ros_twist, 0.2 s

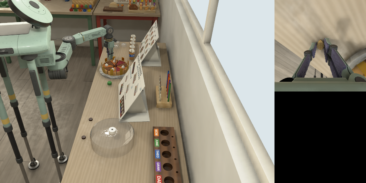R 640 503 21, 0 0 -100, 53 -85 0, 20. Base. Camera 369 -1531 1045, 21 80 -57, 97 -24 2

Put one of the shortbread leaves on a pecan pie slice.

twist: {linear: {x: -0.001, y: -0.007, z: 0.110}, angular: {x: 0.00, y: 0.00, z: 0.09}}
gripper: {position: 0.017}
cmd_vel: {linear: {x: 0.000, y: 0.000}, angular: {z: 0.00}}
